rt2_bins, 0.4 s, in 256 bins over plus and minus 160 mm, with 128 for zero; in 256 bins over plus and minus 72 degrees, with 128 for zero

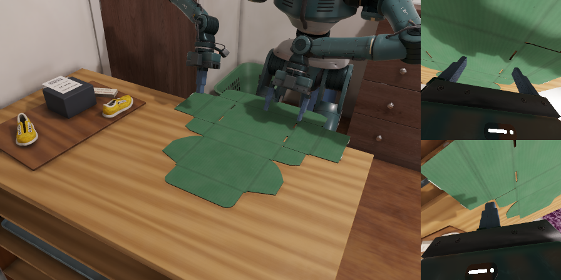R 464 -222 72, 46 13 -88, 17 96 23, 0. L 418 54 45, 48 -4 -88, 2 100 -4, 101. Base. Camera 1384 319 653, -71 -38 -59, -48 88 1

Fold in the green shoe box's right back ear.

0 150 99 147 162 146 112 255 93 86 115 130 130 129 21 128 128 128
